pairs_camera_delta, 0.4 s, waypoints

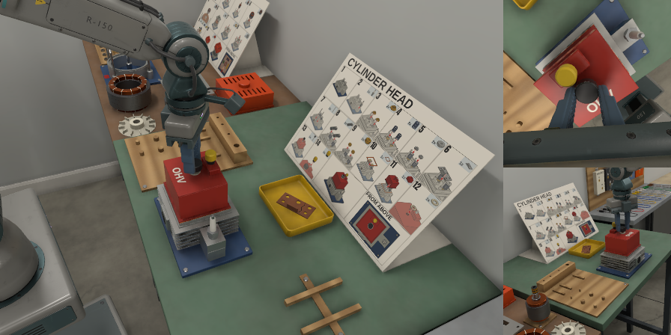R -115 -12 737, -3 76 64, -17 63 -76, 28. Base. Camera 1454, 5 -75 -66

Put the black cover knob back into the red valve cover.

position x=+0 y=+0 z=+0 rotation rx=+1.1 ry=-3.0 rz=-1.9 grip=+15 | base forward=+0 left=+0 turn_left=+0.0
